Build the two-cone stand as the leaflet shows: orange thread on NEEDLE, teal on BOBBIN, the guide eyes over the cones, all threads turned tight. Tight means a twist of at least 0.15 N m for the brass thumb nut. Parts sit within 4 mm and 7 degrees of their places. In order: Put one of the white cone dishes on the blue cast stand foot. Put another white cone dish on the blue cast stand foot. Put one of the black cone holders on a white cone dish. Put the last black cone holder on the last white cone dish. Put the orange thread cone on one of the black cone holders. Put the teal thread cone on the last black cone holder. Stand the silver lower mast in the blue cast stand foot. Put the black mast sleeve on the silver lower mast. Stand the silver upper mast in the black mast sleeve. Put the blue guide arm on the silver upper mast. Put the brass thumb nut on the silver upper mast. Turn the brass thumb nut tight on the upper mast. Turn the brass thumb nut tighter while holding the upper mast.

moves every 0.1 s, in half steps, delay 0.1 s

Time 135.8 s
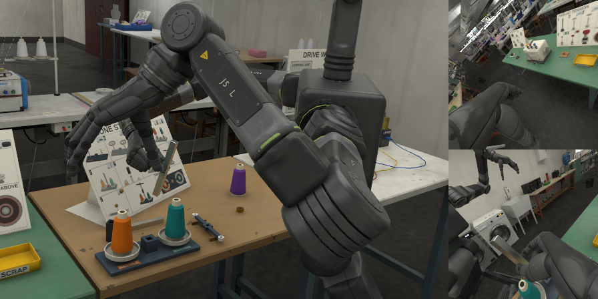C519 R466618547579551467461500408003t515535625i516562626m507545565r490543557l478542552e502568614 L465565415501600501599499515096t515512623i521394624m504394625r487393622l472396602e537560375

R483550482489540483500t501509497
R483552482487542484500m500500499
R485556484486540486500t501510497i501490497
R486558488486540486500t502511497i502488497
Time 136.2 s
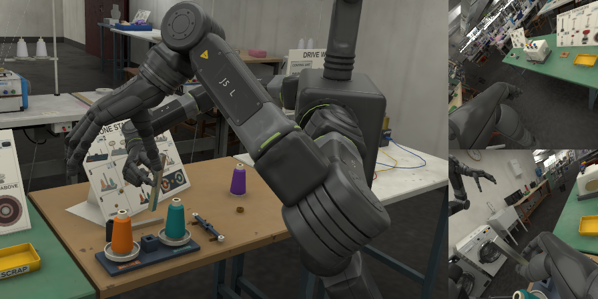C519 R462627542573539444439500421003t515535625i515562626m507545565r490543557l478542552e505577616 L465565415501600501599499515096t515512623i521394624m504394625r487393622l472396602e537560375

R490554489488534490500t502513496i502487496m500500499r500500499l501500499
R493548493491528491500t502515495i502485495
R497538494493518495500t502516495i502484495
R500532498495512497500t502512497i502489497
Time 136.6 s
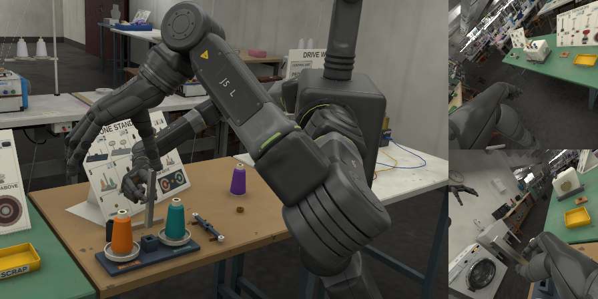C519 R459637539561529426423500437002t515535625i515561626m507545563r490543556l478542551e509587618 L465565415501600501599499515096t515512623i521394624m504394625r487393622l472396602e537560375

R500520498t501508498i501492498
Rl500500501
Rm500500501r500500501
hold
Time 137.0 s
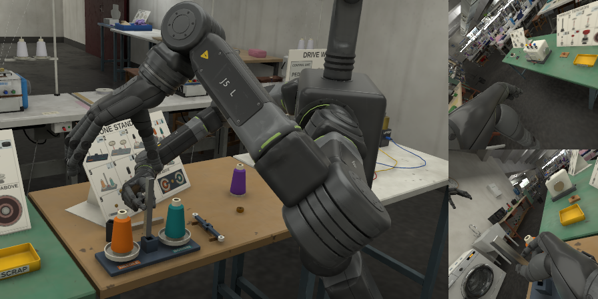C519 R459642538557527422419500441003t515535625i515562626m507545563r490543556l478542551e510591617 L465565415501600501599499515096t515512623i521394624m504394625r487393622l472396602e537560375

R502498502
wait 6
R507500503497502496500
R511502504497504494500
R509504505
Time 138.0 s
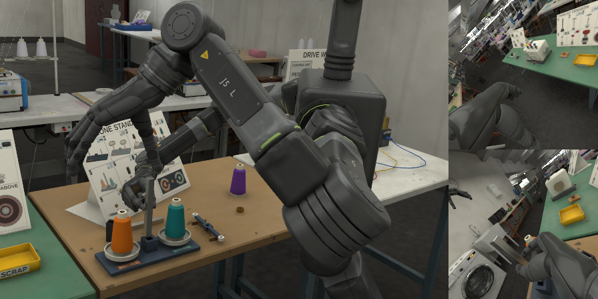C519 R459642538557525422419501441003t515535625i515562626m507545564r490543557l478542552e510591617 L465565415501600501599499515096t515512623i521394624m504394625r487393622l472396602e537560375

R505504505500502498500
R503504504
R502506502
R500508502
